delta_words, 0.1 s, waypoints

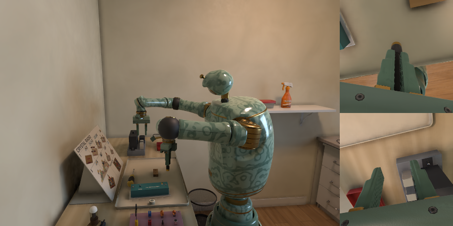R -186 420 1371, 0 100 0, -100 0 -8, 40. L -10 499 1085, -1 100 0, 34 0 94, 7. Base. Camera 605, 0 20 98, 100 0 0

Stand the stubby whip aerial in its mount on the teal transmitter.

R right 1 tipaway 0 L left 16 up 16 near 60 ccw 33 tipright 1 close 3 B500500500
